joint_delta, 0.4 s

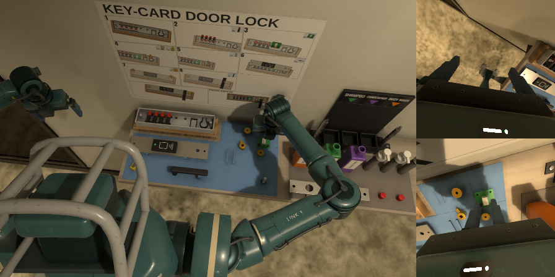R joints 91 63 -100 95 -94 77 -147, 487 -359 52, 8 -1 -100, 0 -100 1, 24. L joints 111 68 -104 112 -85 89 -122, 427 324 161, 9 2 -100, 25 -97 0, 110. Torso joints 368. Base. Camera -27 -214 1034, 44 5 -90, 12 -99 0

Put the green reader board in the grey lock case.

R483514498521475456514500 B500500500
